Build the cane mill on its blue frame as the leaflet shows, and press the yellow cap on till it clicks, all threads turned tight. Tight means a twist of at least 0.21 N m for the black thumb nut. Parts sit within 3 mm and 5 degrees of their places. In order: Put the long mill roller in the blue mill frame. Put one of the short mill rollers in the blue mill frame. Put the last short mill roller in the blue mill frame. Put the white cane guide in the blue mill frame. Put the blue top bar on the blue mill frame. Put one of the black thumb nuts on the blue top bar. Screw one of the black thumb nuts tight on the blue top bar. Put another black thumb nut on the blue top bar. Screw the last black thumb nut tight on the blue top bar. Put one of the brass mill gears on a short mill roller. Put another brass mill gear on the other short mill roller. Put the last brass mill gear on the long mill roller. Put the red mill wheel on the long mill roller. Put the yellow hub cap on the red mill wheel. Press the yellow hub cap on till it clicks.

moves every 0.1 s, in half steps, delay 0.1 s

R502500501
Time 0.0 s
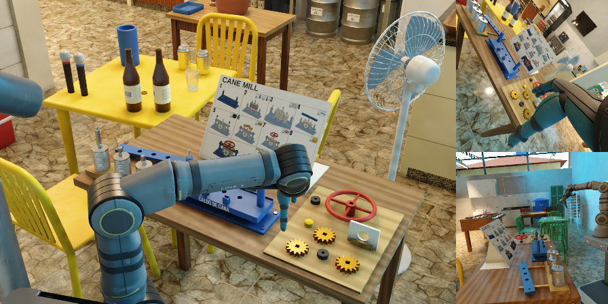C531 R529671470500600500523500597081t513490603i518589604m503590605e450632425

B501503499
B502510495
B505520490
B508531484
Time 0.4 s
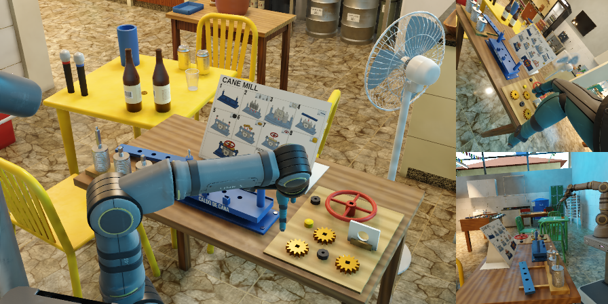C531 R527671470500600500524500597081t513490603i518589604m503590605e447632426

B511540479
B513549475
B515556471
B516562468
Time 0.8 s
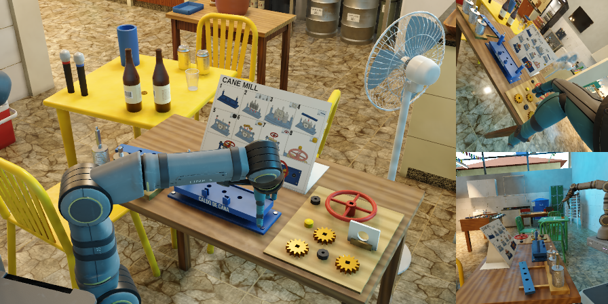C531 R513671474500600500531500595081t513490603i518589604m503590605e431632436

B518566465
B519569464
B519571463
R500500504 B519570464
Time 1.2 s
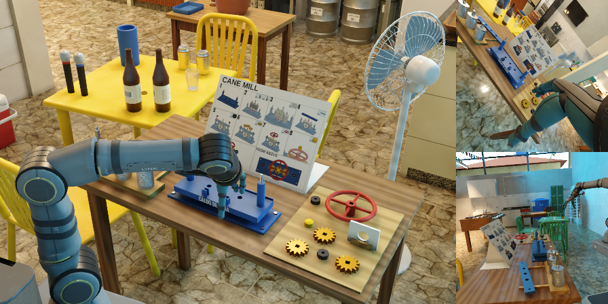C531 R494671481500600500540500592081t513490603i518589604m503590605e408632452

B518568465
B518565466
B516560469
B514553472
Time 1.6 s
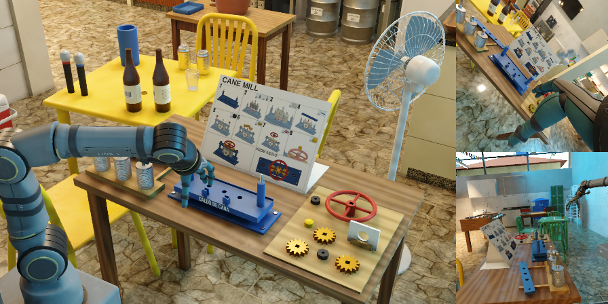C531 R475671491500600500549500587081t513490603i518589604m503590605e388632469

B512545477
B509536481
B507526486
B504516491
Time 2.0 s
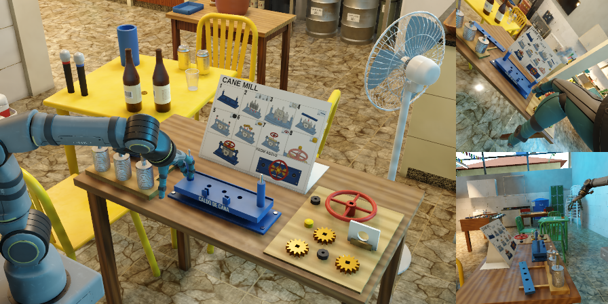C531 R465671497500600500554500584081t513490603i518589604m503590605e377632480

hold
hold
hold
hold
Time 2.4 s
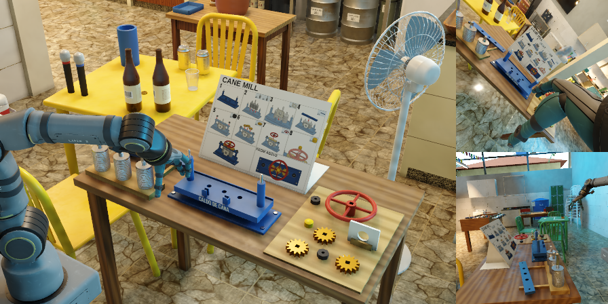C531 R465671497500600500554500584081t513490603i518589604m503590605e376632481

hold
R494492515501498503500
R484486530501496503500t500509503i500494502m500497501
R469492558501494507500t500502501i500498501m500498500
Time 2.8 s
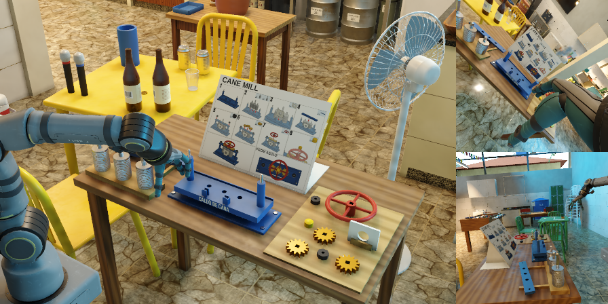C531 R464670499499600500553500585081t513491604i518588605m503589605e376632481

R456504583502490510500t500510502i500493502m500496500
R446522603504488514500t500498499i500501499m500499499
R438534614504486514500
R435540619506486514500t500495499m500501500
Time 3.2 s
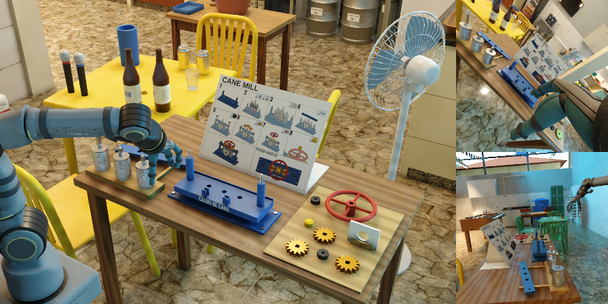C531 R456672513493600502548502588077t513495604i518583606m503586605e372632481

R434544621506486514500
R434546621506486514500
R434546621505486516500
R434546621503486515500
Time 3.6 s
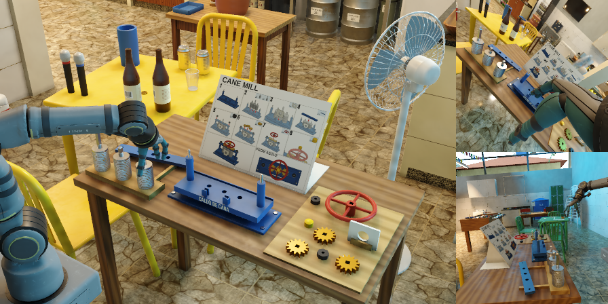C531 R446679532486599503541503591081t513492604i518583606m503587605e371633480

R434546621505486516500
R434546621506486514500
R434546621506486514500
R434546621506486514500
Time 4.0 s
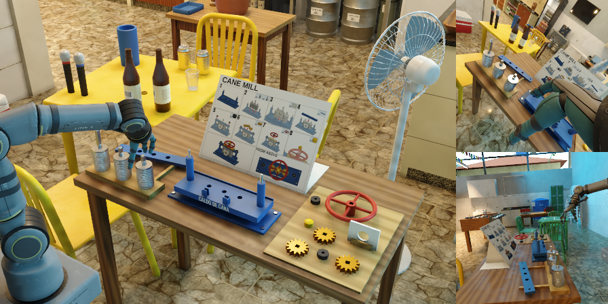C531 R435687552477597504534504594080t513492604i518583606m503587605e374632482

R434546621506486514500
R434546621506486514500
R434546621506486514500
R434546621506486514500
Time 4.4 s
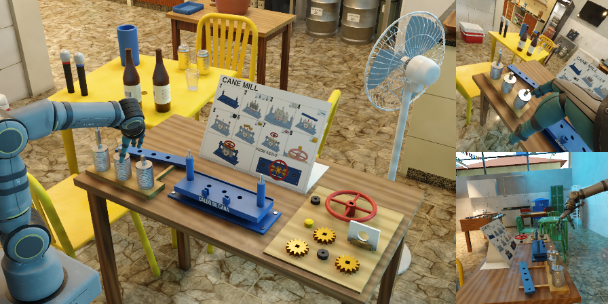C531 R425694571469595505526504596080t513492604i518583606m503587605e382632488

R434546621506486514500
R434546621506486514500
R436546622506486514500
R436546622506486514500
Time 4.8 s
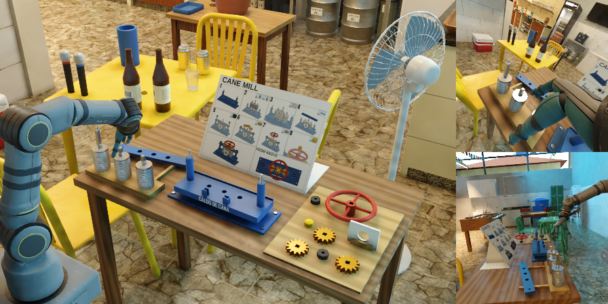C531 R414701590461592504518503598080t513492604i518583606m503587605e392635498

R436546622506486514500
R436548618504486514500
R437550611505488512500
R443550596505490512500
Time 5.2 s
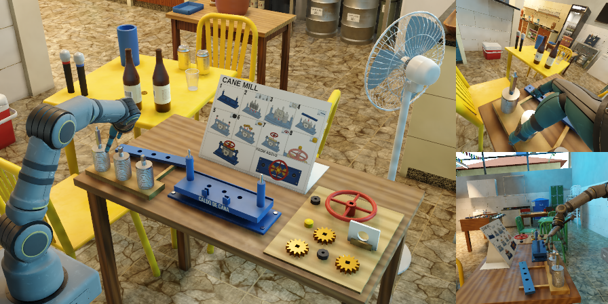C531 R404709609454589503510502599080t513492604i518583606m503587605e400642512

R449546579504492509500
R460540554503494506500
R473532533503496504500
R484522517
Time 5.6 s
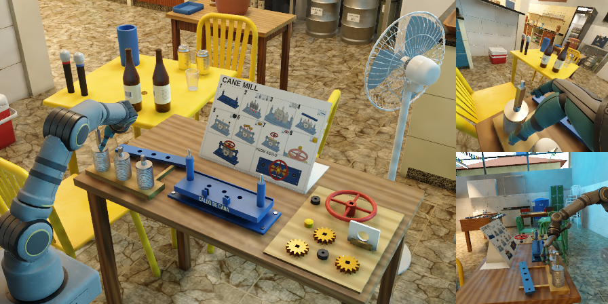C531 R396716620450587502506501600080t513492604i518583606m503587605e403649521

hold
hold
hold
hold
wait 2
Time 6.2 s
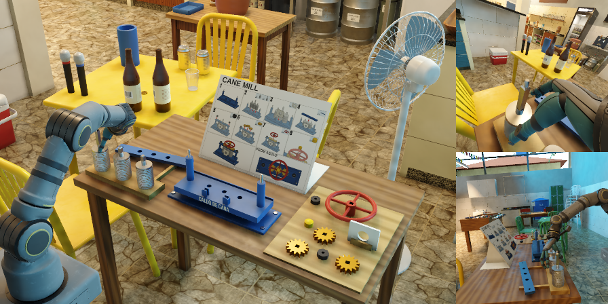C531 R395717621450587503505500600080t513492604i518583606m503587605e403650522

R503498499
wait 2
R495512497t500506500i500500499m500495500
R487526495500498500500i500500499
R480536494t500506500i500500499m500495500
R481536497t500505500i500502499m500495500
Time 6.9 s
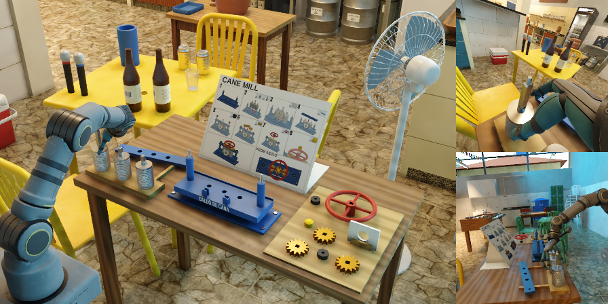C531 R394720620450587502505500600071t513498604i517580607m503583605e403650522

R485526499t500506500i500503498m500495500
Rt500506500m500495500
Rt500506500i500508498m500495500
Rt500506500m500495500
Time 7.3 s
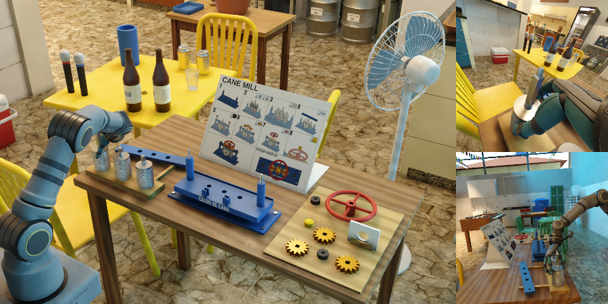C531 R392723620450587502505500600062t513504604i517580607m504577605e404651523

Rt500505500m500495500
Rt500505500m500495500
Rt500499500m500495500
Rt500499500m500495500
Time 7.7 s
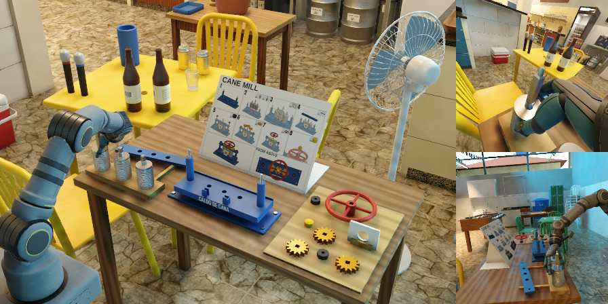C531 R392723620450587502505500600060t513507604i517587605m504571605e404651523

Rt500506500i500497501m500498500
Rt501521498i500487503m500494499
Rt502534493i500478504m500490498
Rt503536490i499477502m500487497
Rt502534490i499482500m500482496
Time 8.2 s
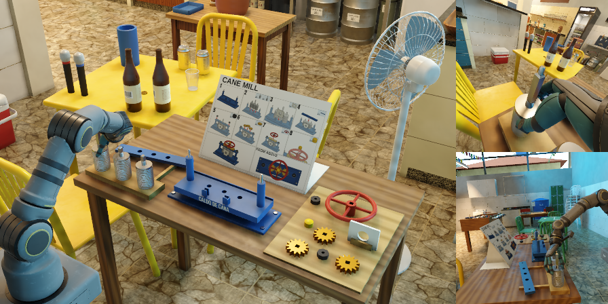C531 R392723620450587502505500600049t513512605i518576608m503572605e404651523

Rt502534489i499483500
Rt502535489i499484500
Ri500485500
R502490496
R502474496
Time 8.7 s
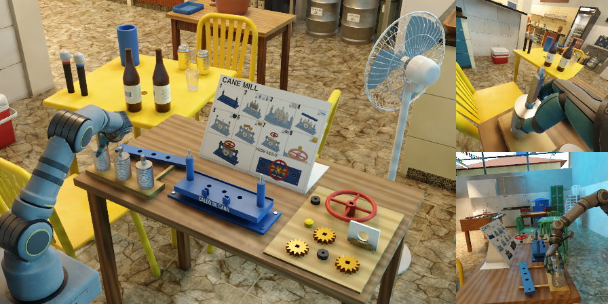C531 R392723620450587502505500600049t513511605i518574608m503570605e403651523

R501450498
R503424499
R520416501502506501500
R554418506500516500500
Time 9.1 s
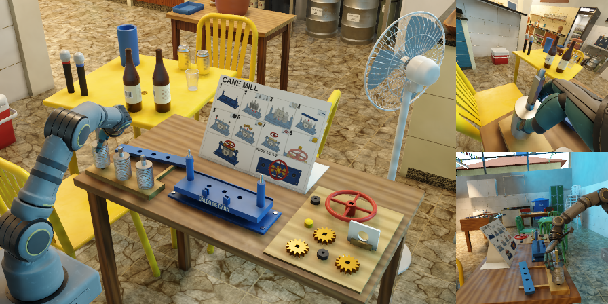C531 R392715620450587502505500600048t511511605i518573608m502570605e401648521

R587434510500528500500
R619444515500540500500t505536488m502484496
R634454516500546500500
R640458517502548501500
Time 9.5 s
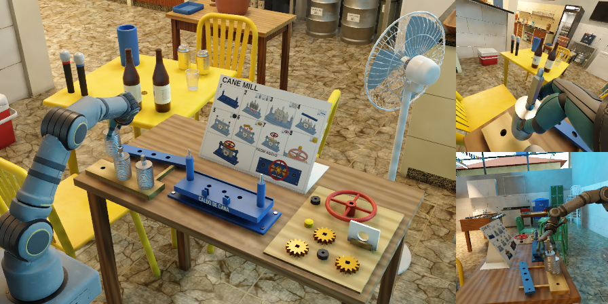C531 R408706623451587511523501597048t511511605i518573608m503570605e402648520

R641462515501548498500
R642464514501550498500t506536489i498487500
R641466507501550498500
R637470497500550500500
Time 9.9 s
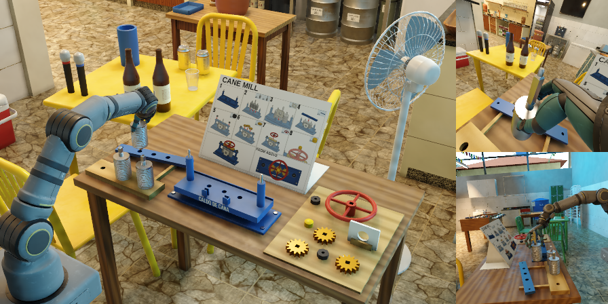C531 R430702625456587523548501588048t511511604i518573608m503570605e404650521

R635474485501550498500
R628478472501552498500
R622482461501552498500
R616486448500552500500
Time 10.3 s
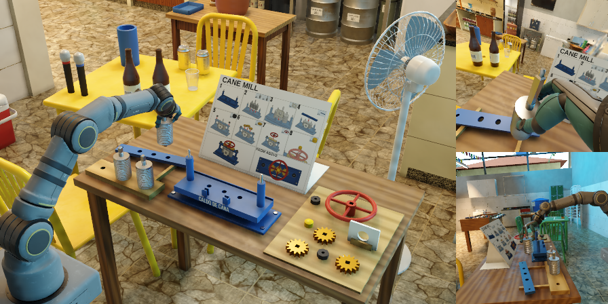C531 R451699622464587535570501571048t512510604i517573608m503570605e406651522

R610492433500550500500
R605498422500550500500
R599504407501550498500
R593508395501550498500t506537489i498487500
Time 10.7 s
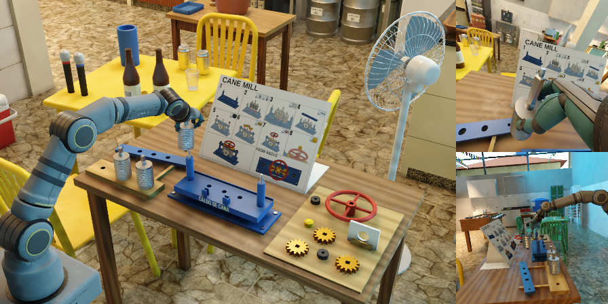C531 R468699612475587543587501549048t512510604i517573608m503570605e406649519

R586512387500550500500
R583514381500550500500
R581516380500550500500
R579518381500548500500
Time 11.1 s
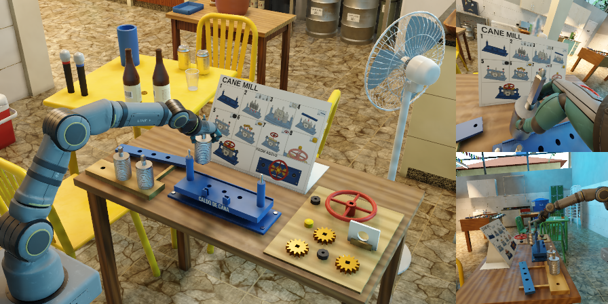C531 R482702594488586549597500524048t513510605i516573608m503570605e403645514

R571522391500544500500
R561526406500538500500
R546528429498530499500
R531528451498520499500
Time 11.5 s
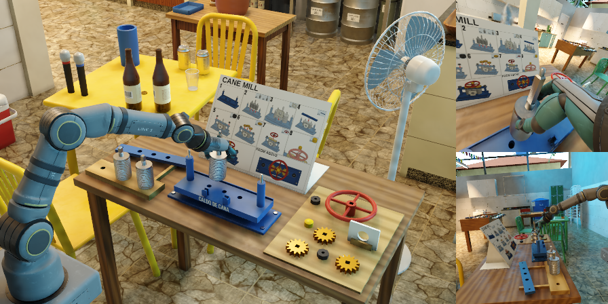C531 R492707578499586550600501502048t513510605i516573608m503570605e403644512

R518522471
hold
R504502493500502500500
hold
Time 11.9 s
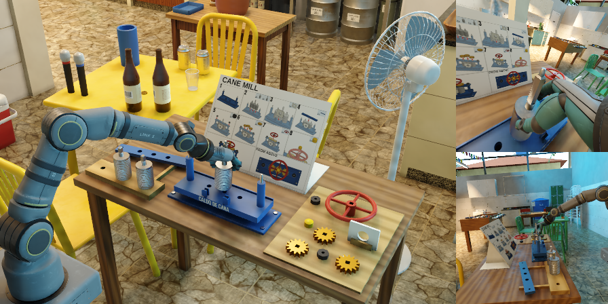C531 R494710575501587550600500497048t513510605i516573608m503570605e403644513

hold
hold
hold
hold
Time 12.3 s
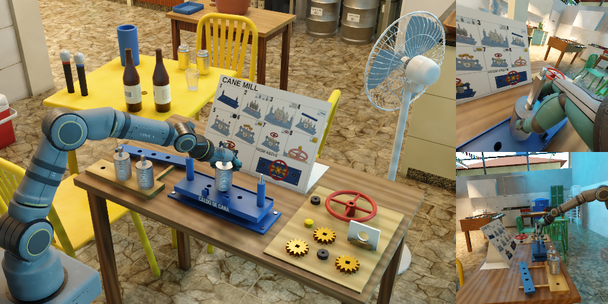C531 R494710575501587550600500497048t513510605i516573608m503570605e403644513

R498494499t503537489i500488500m501485497
R496492498
hold
hold
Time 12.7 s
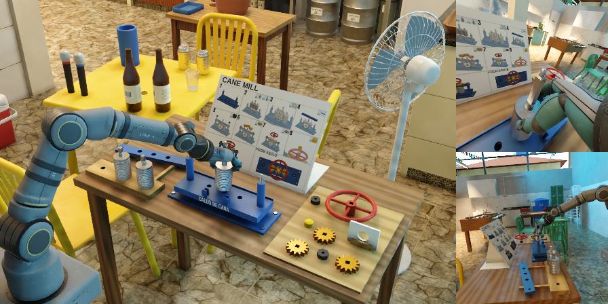C531 R494710575501587550600500497048t512511605i517573608m503570606e403644513

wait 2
R499494497499502497500
R498492499498504490500
R498490499498504487500
R498492499
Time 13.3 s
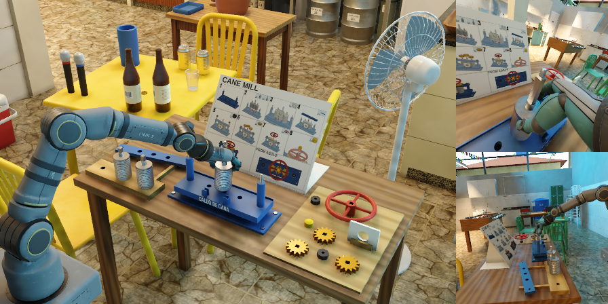C531 R494710575504587549600498496048t512511605i517573608m503570606e402644514

R499498497
R499504497
R499508497
R499508497
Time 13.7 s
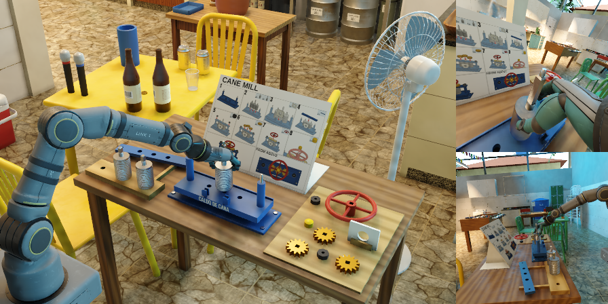C531 R494711575507587549600495495048t512511605i517573608m503570606e401644515

R499510497
R499510497
R499510497
R499510497
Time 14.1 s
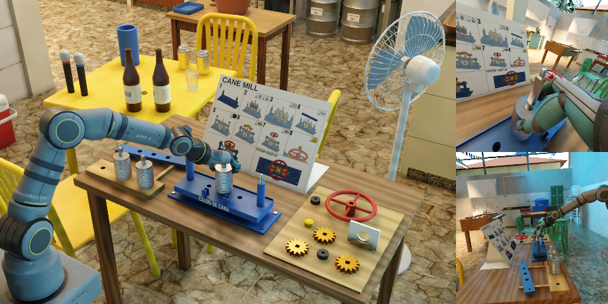C531 R494713575507587549600495495048t512511605i517573608m503570606e402645515

R499508497
hold
R501498498
hold
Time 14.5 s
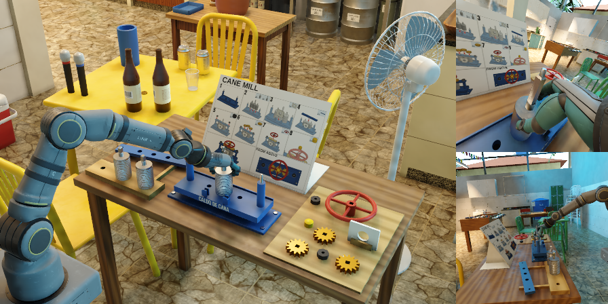C531 R494715575507587549600495495048t512511605i517573608m503570606e402645515

hold
Rt505532492i499490500m501487497
R500500500t502514498i499496500m501494499
Rt499500500i500501500m500501500
Rt500499500i500502500
Rt500499500m500502500
Rt500499500m500502500
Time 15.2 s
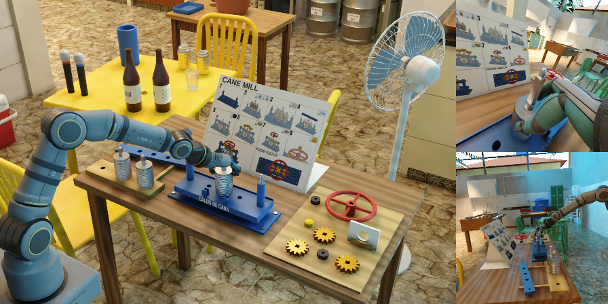C531 R494715575507587549600494495053t512508605i517574608m503572606e402645515

R499498497t500496500i500501500m500505500
R498492495t501488499i500507498m500510499
R499478486t501487500i501510498m501510500
R496462478i501511497
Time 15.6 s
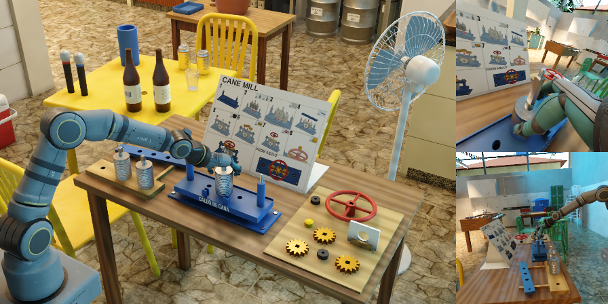C531 R494714574507587549600495495068t512498604i517578607m503580605e402645515

R486442466498498499500t500496500i501510497
R472430458496494500500t500501500
R441432458490484497500t500501500
R410442464482474495500i500505499
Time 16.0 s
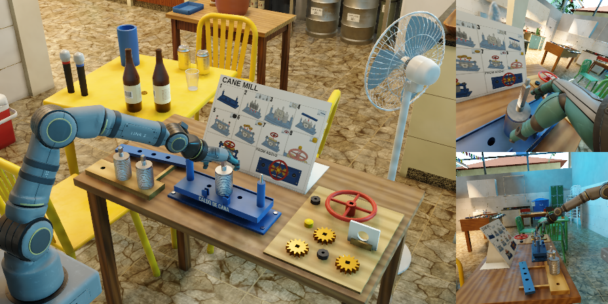C531 R490705568506588547600494498076t513495605i518584606m504583606e397639508

R389464487478466495500
R382484510474462493500
R384502536471458494500m500500499
R386512553471456494500
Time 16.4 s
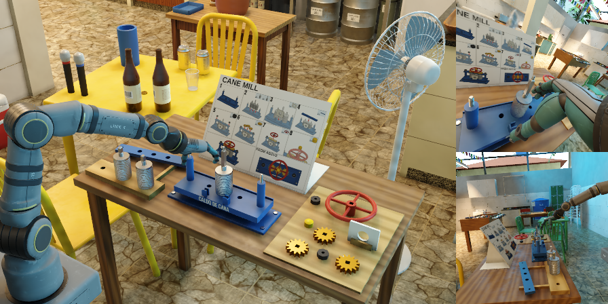C531 R472701568502593537598491518078t513495605i518589604m504583606e388634499

R390518564471456494500i500499501
R391522569472458492500i500498501
R392526572472458492500i500496501
R391528574472458492500i500496501
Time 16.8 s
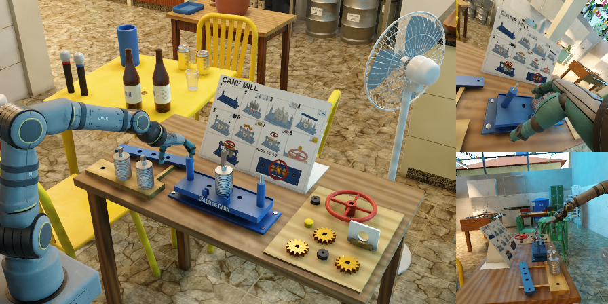C531 R455704578498598522591492542077t513495605i518586605m504583605e385634499

R396530574472458492500i500497500
R399532571474458493500
R410536563476462494500
R425538553481468497500
